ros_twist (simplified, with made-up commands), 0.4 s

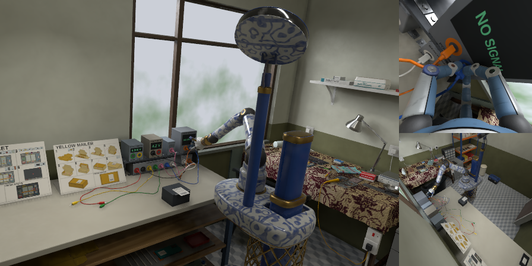R 767 -133 151, 86 2 -50, 28 -85 44, 7, tips 0 -15 144, 1 1 138, -14 10 145. Base. Camera -877 1141 818, 75 -61 -26, -61 -79 9

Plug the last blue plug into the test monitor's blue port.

twist: {linear: {x: 0.007, y: 0.000, z: 0.003}, angular: {x: 0.00, y: 0.00, z: 0.00}}
gripper: {position: 0.027}
thumb: {thumb_x: 0.000, thumb_y: 0.000, thumb_z: 0.000}
index: {index_x: 0.000, index_y: 0.000, index_z: 0.000}
middle: {middle_x: 0.000, middle_y: 0.000, middle_z: 0.000}
cmd_vel: {linear: {x: 0.000, y: 0.000}, angular: {z: 0.000}}
